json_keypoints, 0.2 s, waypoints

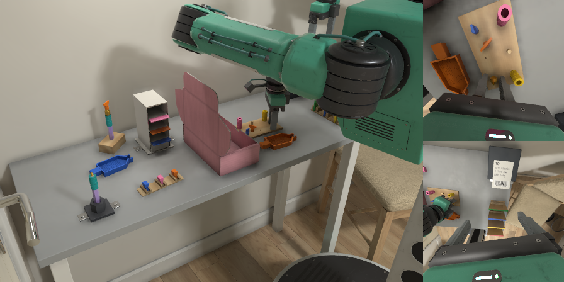R 435 -321 265, 0 0 -100, 0 -100 0, 110. L 447 -94 20, 0 0 -100, 71 -71 0, 27. Base. Camera -179 882 667, 58 -62 -53, -73 -68 0
{"right": {"points": [435.3, -321.2, 385.0, 435.0, -256.2, 265.0, 435.0, -386.2, 265.0]}, "left": {"points": [446.1, -94.2, 140.5, 463.1, -110.7, 20.6, 430.1, -77.6, 20.4]}, "base": [0.0, 0.0, 0.000]}

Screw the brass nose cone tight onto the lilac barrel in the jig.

{"right": {"points": [435.2, -320.9, 384.9, 435.1, -256.0, 264.9, 435.1, -386.0, 265.0]}, "left": {"points": [446.3, -94.3, 140.6, 453.8, -101.3, 20.6, 439.6, -87.2, 20.6]}, "base": [0.1, -0.1, 0.000]}
